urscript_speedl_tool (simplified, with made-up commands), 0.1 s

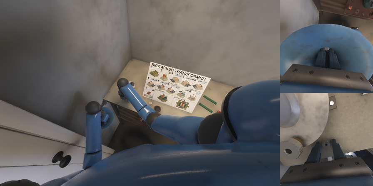R -112 779 433, 0 100 0, 88 0 -47, 36. L -249 745 240, 0 100 0, 92 0 -40, 13. Base. Head -17 57. Camera 798, 0 84 54, 100 0 0

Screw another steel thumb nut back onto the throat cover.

right: speedl(in_tool([0.001, 0.001, 0.004, 0.00, 0.00, 0.00]), a=5)
right: rq_move(255)
left: speedl(in_tool([0.000, 0.000, 0.000, 0.00, 0.00, 0.00]), a=5)
left: rq_move(206)
set_base([0.000, 0.000, 0.00])
set_head([0.00, 0.00])
